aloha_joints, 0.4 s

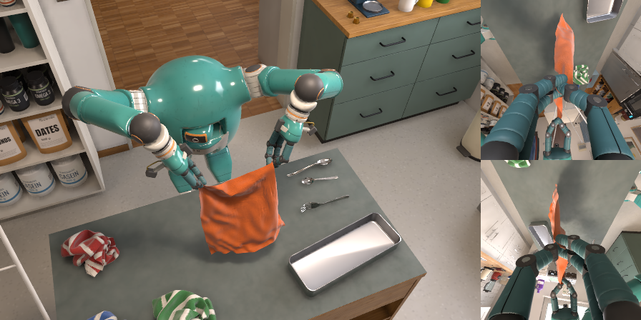R joints 163 63 -114 72 -33 81 33, 554 -114 1201, 15 43 -89, -99 -1 -17, 0, tips 0 -1 145, 12 0 145, -12 0 146. L joints 135 60 -62 72 -64 97 51, 553 102 1202, 16 -42 -89, 98 0 18, 0, tips 0 1 144, 12 2 146, -12 -1 146. Torso joints 388. Base. Camera 1252 -234 2101, -62 21 -76, 33 94 -1
[2.363, 1.054, -1.086, 1.254, -1.116, 1.700, 0.885, 0.00, 0.000, 0.001, 0.144, 0.012, 0.002, 0.146, -0.012, -0.001, 0.146, 2.847, 1.093, -1.997, 1.250, -0.581, 1.406, 0.584, 0.00, 0.000, -0.001, 0.145, 0.012, 0.000, 0.145, -0.012, 0.000, 0.146, 0.388, 0.000, 0.000, 0.000]

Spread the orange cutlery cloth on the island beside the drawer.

[2.362, 1.053, -1.086, 1.254, -1.117, 1.699, 0.884, 0.00, 0.000, -0.021, 0.129, 0.012, 0.020, 0.135, -0.012, 0.018, 0.135, 2.846, 1.092, -1.997, 1.245, -0.581, 1.409, 0.583, 0.00, 0.000, 0.023, 0.128, 0.012, -0.018, 0.135, -0.012, -0.018, 0.135, 0.388, 0.000, 0.000, 0.000]
